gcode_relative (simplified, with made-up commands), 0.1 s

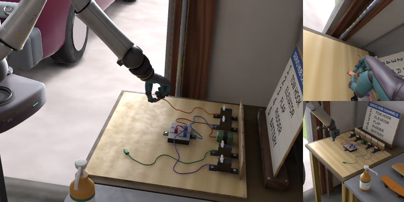R 466 405 74, 17 -6 -98, 35 94 0, 0, tips 19 35 106, 18 58 107, 6 38 76, -10 41 57, -21 41 52. Camera 1027 -842 833, -37 79 -48, 89 45 4

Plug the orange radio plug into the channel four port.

G91 G1 X7.7 Y-3.2 Z2.1 A-2.8 B-4.3 C-3.7 S0.0
